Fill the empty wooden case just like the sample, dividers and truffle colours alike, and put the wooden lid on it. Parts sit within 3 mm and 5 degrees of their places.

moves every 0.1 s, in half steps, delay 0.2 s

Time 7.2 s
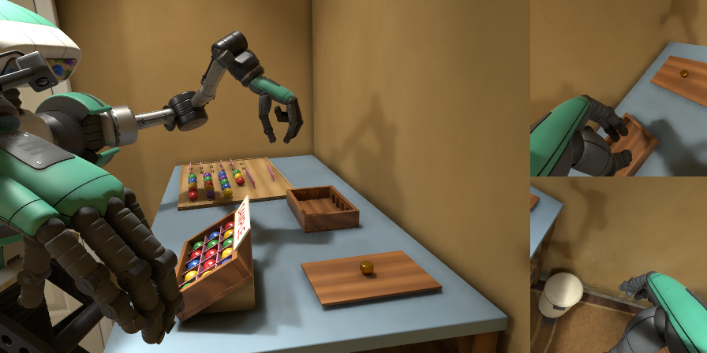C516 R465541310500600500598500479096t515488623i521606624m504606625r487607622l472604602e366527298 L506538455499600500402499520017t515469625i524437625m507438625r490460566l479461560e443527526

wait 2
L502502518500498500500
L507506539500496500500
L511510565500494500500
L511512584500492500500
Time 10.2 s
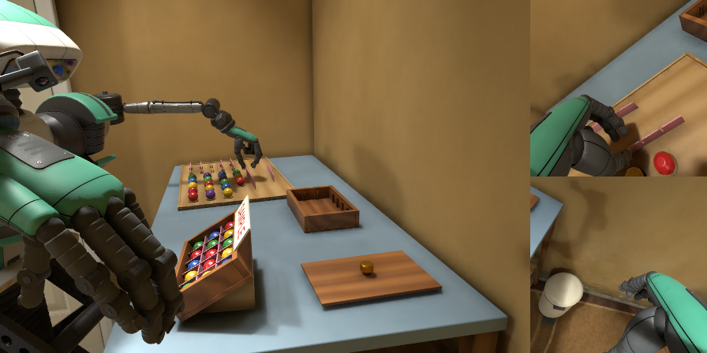C516 R465540310500600500598500479096t515488623i521606624m504606625r487607622l472604602e366527298 L482578556500600500402500480017t515469625i524437625m507438625r490460566l479461560e373525551

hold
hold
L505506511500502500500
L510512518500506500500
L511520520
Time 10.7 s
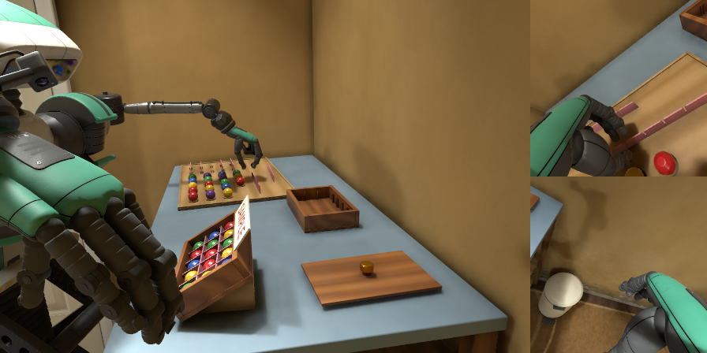C516 R465540310500600500598500479096t515488623i521606624m504606625r487607622l472604602e366527298 L482578556500600500402500481017t515469625i524437625m507438625r490460566l479461560e374525551

L508524515500504500500
L504526509
L500522502
hold
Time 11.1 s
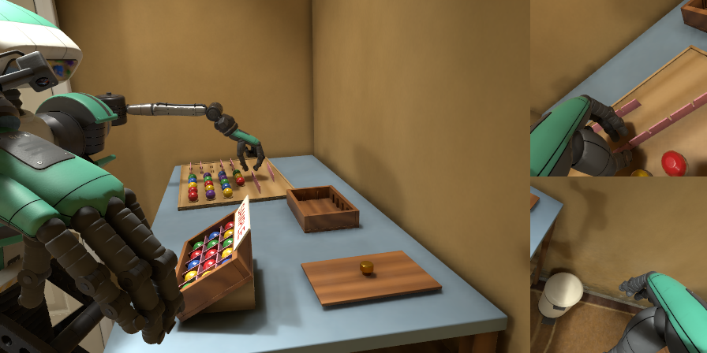C516 R465540310500600500598500479096t515488623i521606624m504606625r487607622l472604602e366527298 L484582559500600500401500484017t515469625i524437625m507438625r490460566l479461560e376526552

L500504500
hold
hold
Lt500496500i500503500m500502501
Lt500493500i500505500m500504501
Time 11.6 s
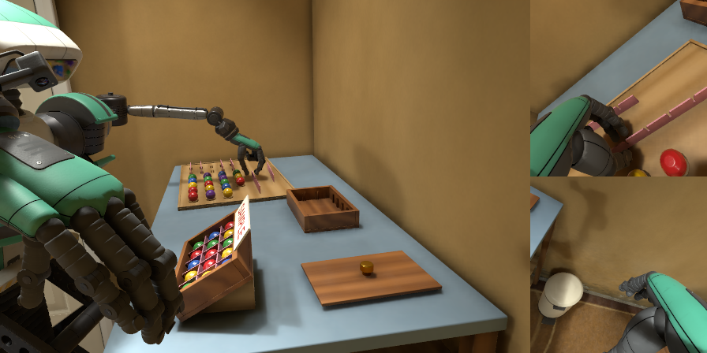C516 R465540310500600500598500479096t515488623i521606624m504606625r487607622l472604602e366527298 L484585560500600500401500484017t515469625i524437625m507438625r490460566l479461560e376526552

Li500506500m500505500
Lt500494500i500506500m500506500
Lt500494500i500506500m500506500
Lt500495500i500506500m500505500
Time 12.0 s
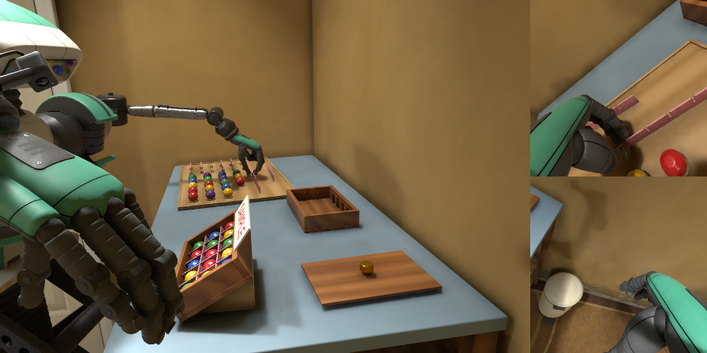C516 R465540310500600500598500479096t515488623i521606624m504606625r487607622l472604602e366527298 L484585560500600500401500484005t515463625i524443626m507443625r490460566l479461560e376526552

L500496500t500497499i500502499m500502499
L500484500t501493497i499503498m499502498r500500499l500500499
L500470500t501488496i499504498m499504498r500500497l501500497
L499452496m499505498
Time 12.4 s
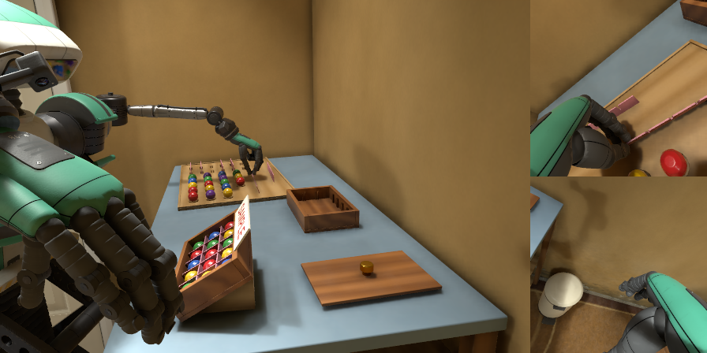C516 R465540310500600500598500479096t515488623i521606624m504606625r487607622l472604602e366527298 L484584560500600500401500484000t515460625i524447625m506446625r490460566l479461560e376525552

L504442489t501492497r500500497l501499497
L516442465502500500500t501493497i499505498r500500497l501500497
L532450435t501493497r500500497l500500498
L543468412501502498500r500500497l500500498
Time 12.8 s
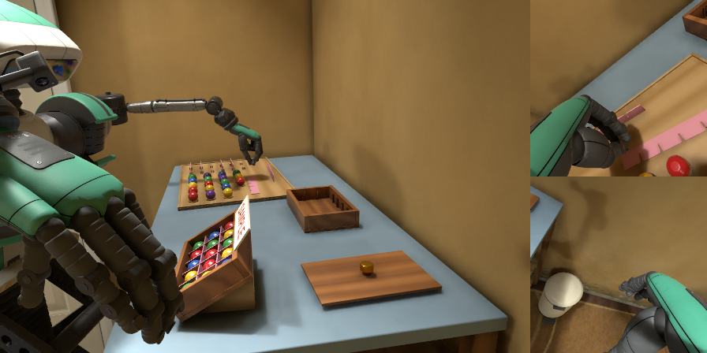C516 R465540310500600500598500479096t515488623i521606624m504606625r487607622l472604602e366527298 L486573557501600500401501483000t515455623i524448625m506448625r490460562l479460556e376525552

L549482402501502498500r500500497l500500498
L550490400501500498500l500499498
L550492398501500498500t500498500i499501500m501500500r500499498l500499498
L550494398503500497500r499498499l500499500
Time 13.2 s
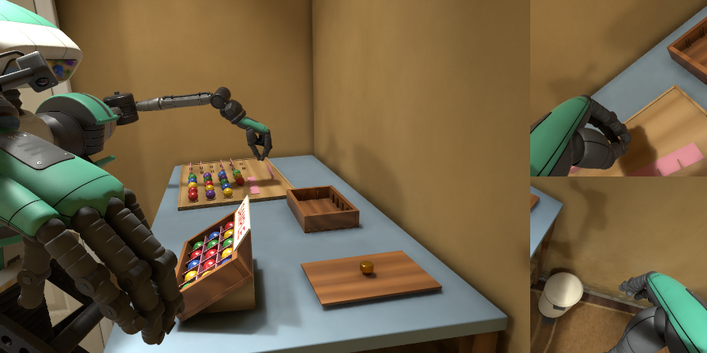C516 R465540310500600500598500479096t515488623i521606624m504606625r487607622l472604602e366527298 L495568538502600502401502484000t515456623i524448625m506448625r490460559l479460553e387526553

L550498398r499498501
L550500398501500498500m500501499r500499502l500500502
L550502398501500498500m500502499r500500502
L550504398501502498500
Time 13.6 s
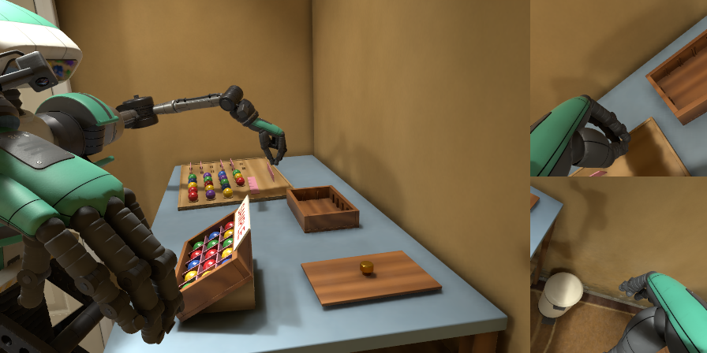C516 R465540310500600500598500479096t515488623i521606624m504606625r487607622l472604602e366527298 L506568518503600503401504484000t515456624i524448625m507447625r490458559l478459553e404530551

L550506400501502498500e591518460
L550508400503500497500
L550508400503500495500
L545516405
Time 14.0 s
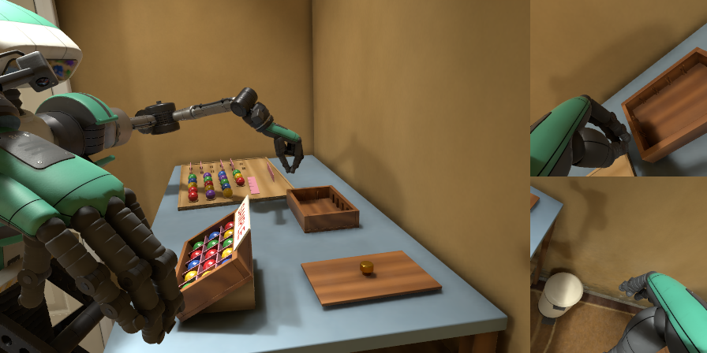C516 R465540310500600500598500479096t515488623i521606624m504606625r487607622l472604602e366527298 L517569497505600505401506485000t515457624i524448625m507447625r490458560l478460554e422534543

L540516417501500498500
L530514437
L521512458
L510506479
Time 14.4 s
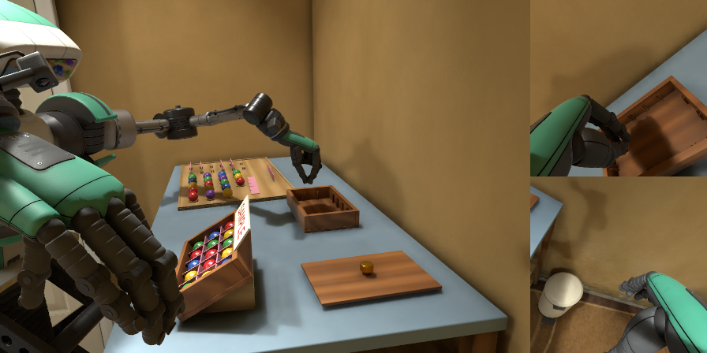C516 R465541310500600500598500479096t515488623i521606624m504606625r487607622l472604602e366527298 L525572480506600506401507485000t515457624i524448625m507447625r490458560l478460554e436538533

hold
hold
hold
Lr500502499
hold
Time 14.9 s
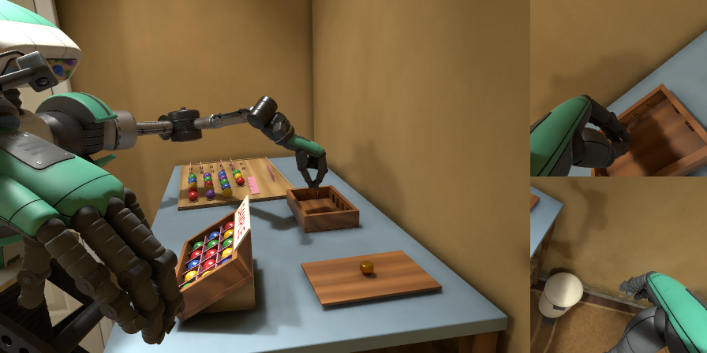C516 R465540310500600500598500479096t515488623i521606624m504606625r487607622l472604602e366527298 L526573477507600506401507485000t515457624i524448625m507447625r490458560l478460554e438538531

hold
Lr500502499
hold
hold
Ll501500501
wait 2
L500494500t500508500i500495500m500495500r500498506l500501505
L500490500t500513500i501489500m500489500
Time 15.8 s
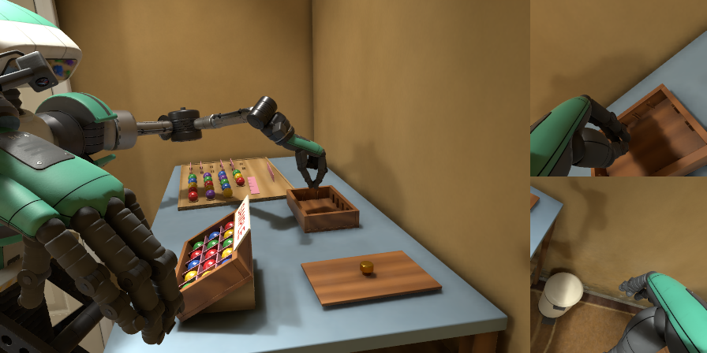C516 R465540310500600500598500479096t515488623i521606624m504606625r487607622l472604602e366527298 L526573478507600506401507485000t515457624i524448625m507447625r490462559l479460555e438538531

Lt500518500m500486500r500498505
Lt500519500i500482500m500482501r500500502
Lt500519500i499481500m500482501r500500502
Lt500517500i499481500m500483500r500500501
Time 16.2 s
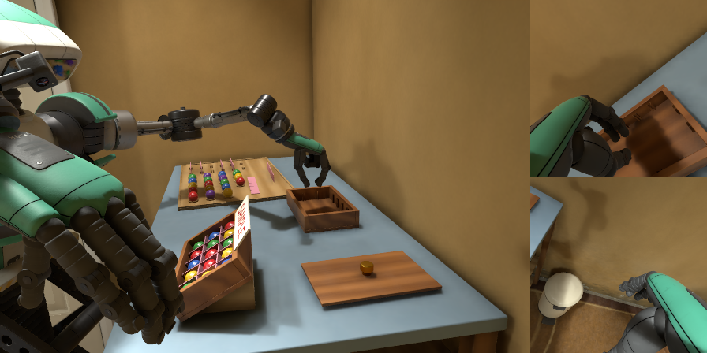C516 R465540310500600500598500479096t515488623i521606624m504606625r487607622l472604602e366527298 L527572478507600506401507485025t515474624i524435625m507433625r490460565l478461560e438538531

Li500488500
hold
hold
Lt500501500i500499500
